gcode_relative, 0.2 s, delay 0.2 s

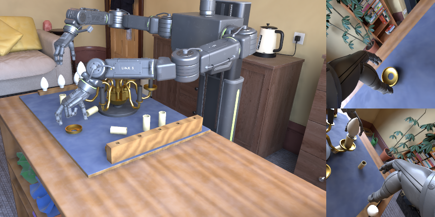R 526 -377 184, 0 0 -100, 94 34 0, 73, tips 13 -4 104, 20 82 105, 5 82 105, -9 34 56, -18 33 50. L 674 -58 61, 0 0 -100, -96 28 0, 73, tips 12 3 104, 20 -82 105, 5 -82 105, -8 -34 56, -18 -33 49. Base. Camera 1094 820 521, -64 -65 -40, -73 69 4

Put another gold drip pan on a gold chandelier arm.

T2 G91 G1 X0.2 Y0.1 Z-4.8 A0.0 B0.0 C0.0 S72.8
